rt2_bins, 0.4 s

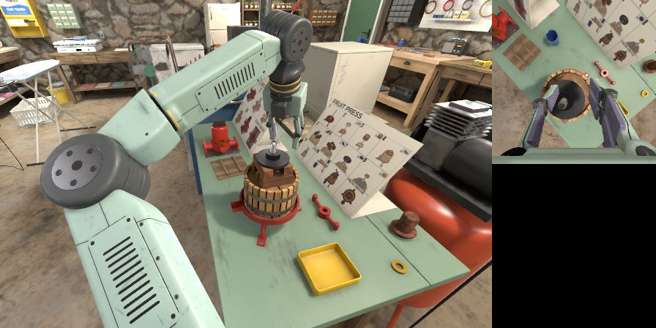R 744 132 297, 34 -1 -94, -5 -100 0, 53. Base. Camera 237 34 564, 75 31 -58, 38 -92 0

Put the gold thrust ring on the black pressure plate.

0 132 55 115 131 142 118 142 128 128 128
